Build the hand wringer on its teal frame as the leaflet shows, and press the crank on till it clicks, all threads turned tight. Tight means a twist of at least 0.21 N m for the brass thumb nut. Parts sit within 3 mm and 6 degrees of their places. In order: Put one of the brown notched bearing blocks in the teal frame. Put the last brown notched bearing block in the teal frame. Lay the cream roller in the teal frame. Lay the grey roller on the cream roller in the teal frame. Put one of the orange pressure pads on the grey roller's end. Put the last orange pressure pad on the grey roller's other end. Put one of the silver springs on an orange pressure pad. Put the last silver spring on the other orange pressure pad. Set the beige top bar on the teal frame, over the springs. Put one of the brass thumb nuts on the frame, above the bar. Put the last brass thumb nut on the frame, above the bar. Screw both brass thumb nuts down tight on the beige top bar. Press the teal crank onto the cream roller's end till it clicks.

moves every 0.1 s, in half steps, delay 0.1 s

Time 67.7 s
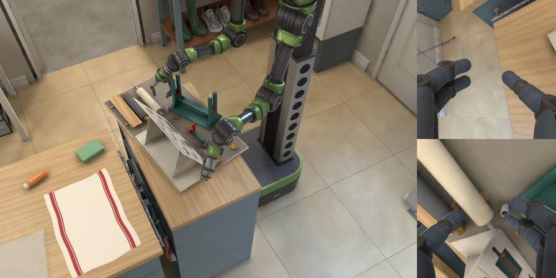C553 R430906631480597484596523517055t500462646i512536647m488531646e530860694 L488881490464572441486559580038t500528646i512473647m488473647e563854572

R502498498500500500500m500512500 B500500500
R502498492m500511499
R500496492500498500500
hold
hold
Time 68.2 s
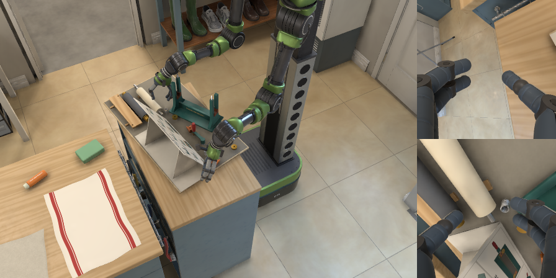C553 R429906628481597484596522519059t500462646i512536647m488541646e527860692 L488882488465572441485558580038t500528646i512473647m488473647e563854572

Rm500504500
Rm500503500
Rm500502500
Rm500501500
hold
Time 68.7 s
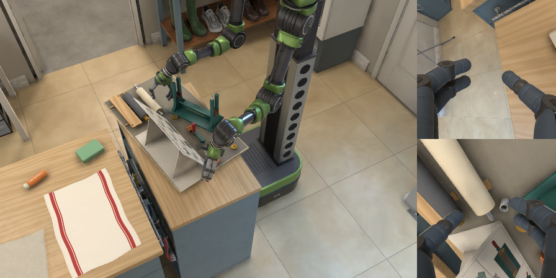C553 R430906628480597484595523519060t500462646i512536647m488541646e528860692 L489882489464572441485558580038t500528646i512473647m488473647e563854572

R500500502m500499500 L501498504t500499500i500501500m500501500
R492494507 L504494528506494499500t500493498i500505499m500505499
R485486513m500498500 L506490557510486500500t500499500i500501500m500501500
R477468520496506499500m500497500 L507486591518478500500i500501500m500501500
R477448522493512496500t500504500i500496500m500496500 L507484618522472501500t500502501
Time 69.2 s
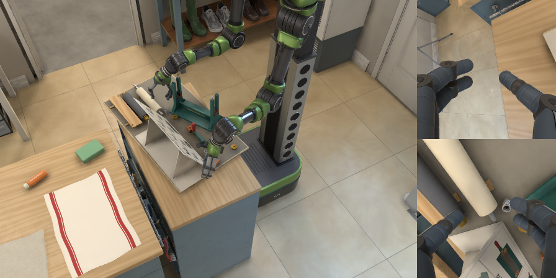C553 R429904629480597484596523518059t500462646i512536647m488540647e527860692 L489881493467574442482555581032t500525645i512475646m488475646e564855574

R486420517487524493500t500512500i500489500m500488500 L508480633527468500500
R499398512482532490500i500489500m500488500 L509480641529466500500
R520382504476542487500t500506500i500495500m500489500 L508480643531464500500
R537376498472546486500t500503500i500497500m500495500 L508482643531464498500
R561384493470550487500t500504499i500497499m500499499 L508480643531464498500
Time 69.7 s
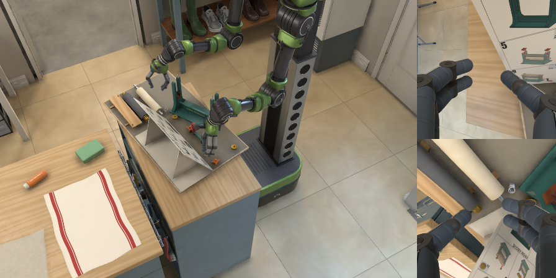C553 R428886632482595477598518496037t500473646i512527647m488527647e525860691 L490878521480585451462540584034t500526646i512475647m488475647e568858584

R579400492468552487500t500501500i500498500m500499500 L508480643531466498500
R598432499468554489500 L510480643531466498500
R607464505467554491500t500499500 L510480643531466498500
R602496510473548494500 L510482643531464498500
R585512512476538497500 L510482643531464498500
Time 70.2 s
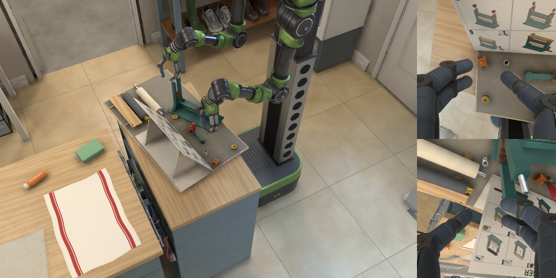C553 R445871630477590463590505457034t500474646i512525647m488526647e530860694 L492874551491594466442523578034t500526646i512475647m488475647e573860592

R553514511486524499500 L512482644533464499500
R527510508 L514484642533466499500
L517488639533466499500
L521492631533466499500
L524496616529470498500
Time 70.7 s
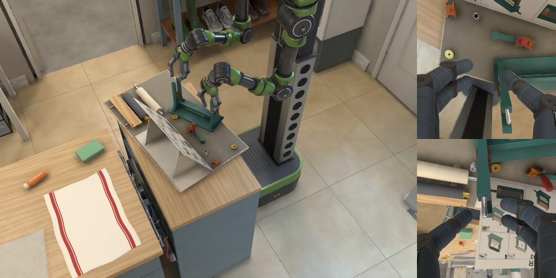C553 R454872632472587459583501445034t500474645i512525647m488525647e538860701 L495871580498599486424508565034t500526646i512475647m488475647e578860597

L525498593525474499500
L518498559516484499500
L512500531
L504500511
hold
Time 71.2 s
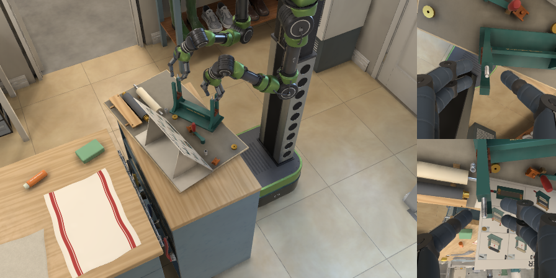C553 R454873632472587459584501445034t500474645i512525647m488525647e538860702 L498871596500600499416500554034t500526646i512475647m488475647e585860599

hold
R502498500
R500504498t500503499i500498499m500498499 L504504501t500497499i500502500m500502500
R499514494498500500500t500509497i500492498m500493498 L502514498t500490497i500507498m500507498
R494526489t500504499i500497499m500497499 L502528498t500495499i500503499m500503499
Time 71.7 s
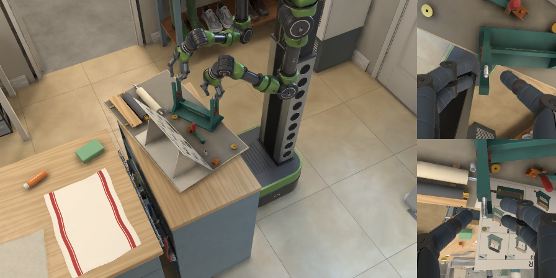C553 R453873632472587459584501445032t500475645i512524646m488524646e538860701 L498871596500600500416500554031t500525645i512476646m488476646e585860599

R491536484498498500500t500509497i500492498m500493498 L501540496500498500500t500501501i500499501m500499501
R488542481t500496502i500503501m500502501 L501548496
R488544481 L501550496502498500500i500498501m500498501
R489540483 L500546498
R491534484 L502540500t500501500
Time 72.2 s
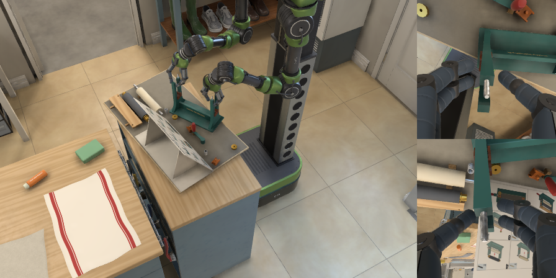C553 R451881628473587458584500446028t500477645i512522646m488522646e538860701 L498880595500600500415500553029t500523646i512477647m488477647e589860600

R496524489 L502528500
hold
R500504498
hold
Rt500505500i500496500m500496500 Lt500495500i500506500m500506500
hold
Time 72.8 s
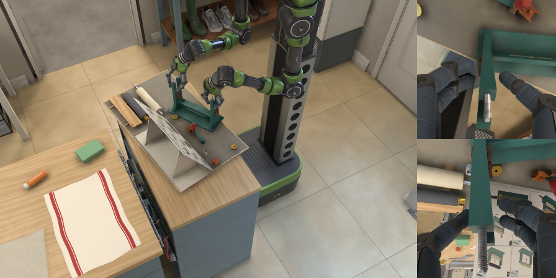C553 R450885626473587458584500446030t500476646i512523646m488523646e537860700 L498885595500600501415500553030t500524646i512477647m488477647e592860600

Rt500505500i500495500 Lt500495500i500506500m500506500
Rt500505500i500495500m500496500 Lt500495500i500506500m500506500
Rt500505500i500496500m500496500 Lt500495500i500506500m500506500
Rt500505500i500495500 Lt500495500i500506500m500506500
Rt500500499i500495500m500496500 Lt500499500i500506500m500506500
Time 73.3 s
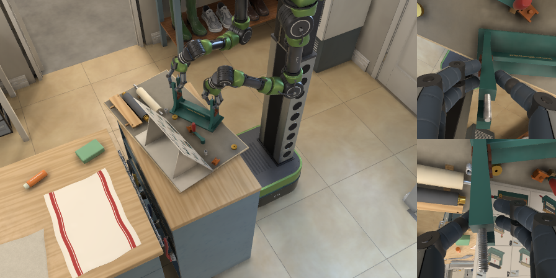C553 R450885626473587458584500446016t500483646i512516646m488517646e537860700 L498885595500600501415500553014t500517646i512486647m488486647e592860600

Rt500499499i500495500m500496500 Lt500496498i500504498m500504498
Ri500501500 Lt500488495i500509496m500510496
Ri500501500m500496500 L502500502t500480491i500514493m500515493
Rt500503499i500496499m500498500 Lt500478489i500515493m500516492
Rt500511496i500489496m500492497 Lt500479490i500515493m500517492
Rt500515494i500487495m500489495
